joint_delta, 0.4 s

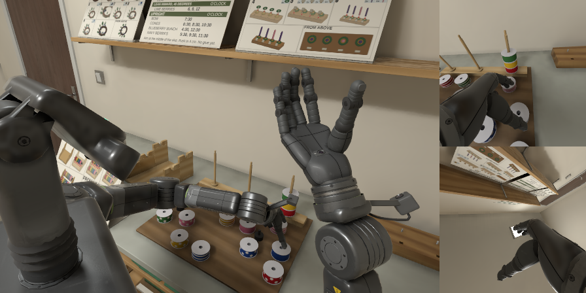R joints 53 13 -12 125 -95 21 -13, 367 -97 620, -7 7 99, 33 94 -4, 96, tips 15 -12 123, 21 106 124, 4 106 125, -13 107 122, -28 104 102. L joints 65 25 -68 100 22 -94 117, 575 84 94, 34 -32 -88, -69 -73 -1, 93, tips 15 7 125, 23 -100 126, 6 -101 125, -10 -41 64, -22 -40 58. Torso joints 302. Base. Camera 39 -307 692, 53 73 -43, 82 -58 2

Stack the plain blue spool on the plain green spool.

R500500500500501500500500t500500500i500500500r500500500l500500500 L483493488506484505511499t500500500i500500500m500500500r500501501l501500502
